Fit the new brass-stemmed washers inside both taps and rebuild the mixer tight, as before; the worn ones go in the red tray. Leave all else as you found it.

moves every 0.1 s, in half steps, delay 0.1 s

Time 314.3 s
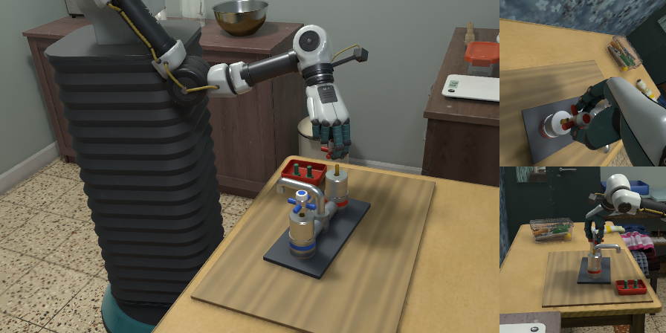C530 R537629484499600500520500402025t515526625i523566625m507566625r490542556l478542551e458602532

R507502498
R504504499
R502506501
R499506502
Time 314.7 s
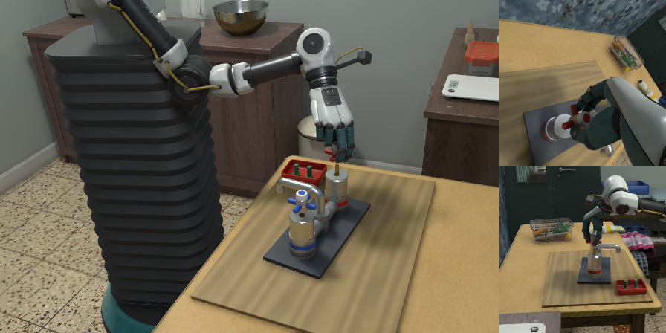C530 R538630483499600500520501402025t516526624i523567625m506566626r490543556l478542551e459602531

R499506502
R498506501
R498508501
R498508501
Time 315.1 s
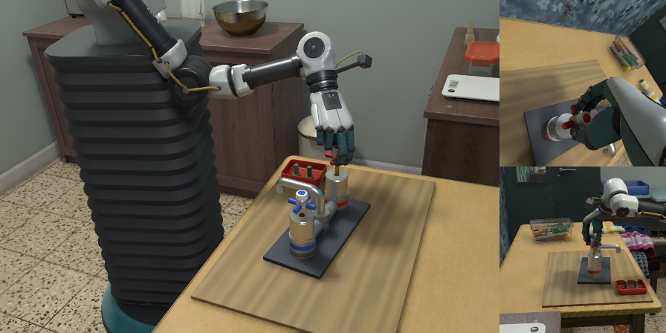C530 R538632483499600500520500402025t516526624i523567625m506566626r490543555l478542551e459602531

R499508502
R499508502
R499508502
R498506501
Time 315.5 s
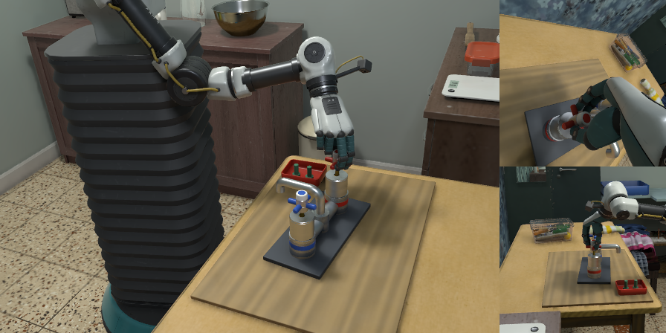C530 R539635483499600500520501402025t516526624i523567625m506566626r490543555l478542551e458602531

R498504501
R497504503
R499504504
R499496502500500500500
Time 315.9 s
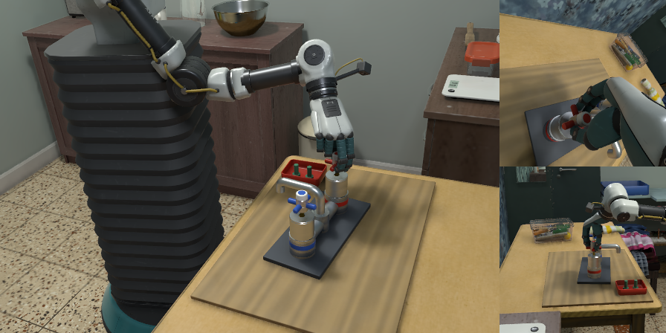C530 R538636483500600500520500402025t516526624i523567625m506566625r490543555l478542551e458602531

R499496502
hold
hold
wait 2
Rt500510498
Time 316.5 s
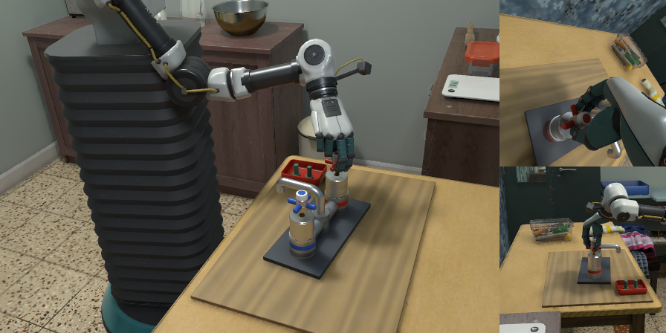C530 R538636483500600500520500402025t515526624i523567625m506566625r490543555l478542551e458602531

Rt500505499i500498499m500498499
Rt500499500i500501500m500501500
Rt500498500i500503500m500503500
Rt500496500i500504500m500504500
Rt500495500i500506500m500507500r500498502l500499502
Rt500497500m500505500r500499503l500499503
Ri500502500m500502500r500498507l501498506
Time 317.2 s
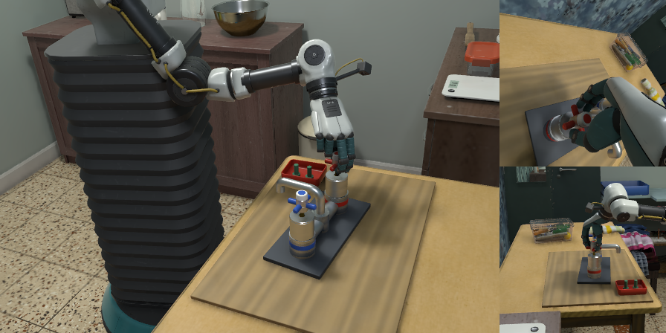C530 R539636483500600500520500402036t515521624i523572625m507572625r490542557l478541552e458602531

Rl501499504
R497486503
R499472504r500500502l500500502
R499460502r500500502
